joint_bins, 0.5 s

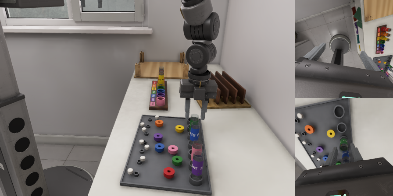R joints 34 92 -100 86 -24 5 59, 165 -703 102, 0 0 -100, 47 -88 0, 41. L joints 133 -8 -133 106 -32 29 -158, 457 10 418, 0 0 -100, 0 -100 0, 110. Torso joints 907. Camera -478 -911 473, 77 47 -42, 52 -85 0

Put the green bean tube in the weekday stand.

126 125 127 124 131 129 129 94 128 128 128 128 128 128 128 255 128
